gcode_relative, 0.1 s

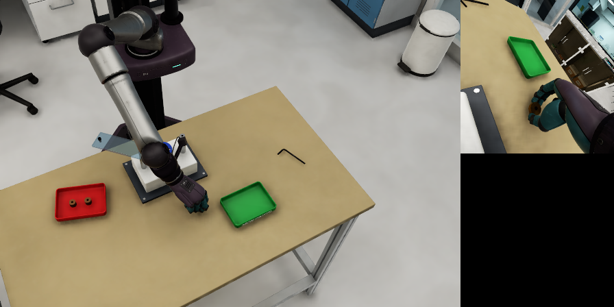R 676 -59 16, 0 0 -100, 78 62 0, 22, tips 15 27 124, 24 63 125, 7 64 125, -10 40 64, -21 39 58. Base. Camera 1347 -325 1255, -52 29 -80, 43 90 5

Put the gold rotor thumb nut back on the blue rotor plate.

G91 G1 X0.0 Y-0.1 Z6.8 A0.0 B0.0 C0.0 S6.7
M100 (middle) -0.7 -1.0 0.3
M100 (ring) 0.0 0.0 -1.8
M100 (little) 0.1 0.0 -1.8
